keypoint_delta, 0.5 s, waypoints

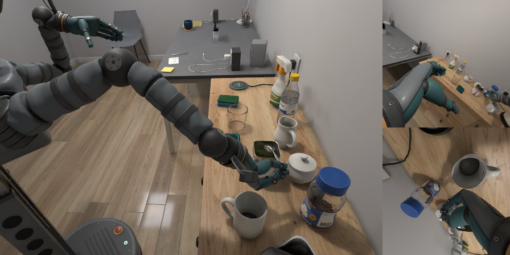R 198 447 388, 93 16 33, -10 98 -18, 0, tips 15 39 123, 24 50 125, 6 52 124, -10 42 56, -22 42 51. L -310 209 801, 67 49 -56, -67 6 -74, 96, tips 15 12 123, 21 -106 124, 4 -106 125, -13 -107 122, -28 -104 102. Camera 590, -4 61 79, 100 7 0

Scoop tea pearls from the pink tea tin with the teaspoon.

R512493492489506523491505518t502512496i498493497m500494497r500500500l500500500 L500500500
